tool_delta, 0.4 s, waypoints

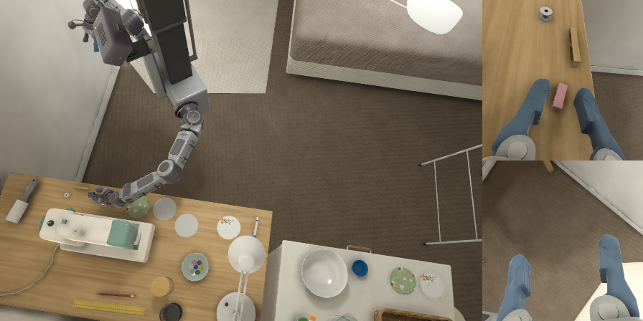R -680 1284 1072, -30 87 -38, -72 5 69, 72. L -641 1532 398, -79 56 26, 32 0 95, 26. Base. Camera 1570, 3 93 35, 100 -3 0

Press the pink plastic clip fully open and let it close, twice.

L495501502500500500474 B500500500
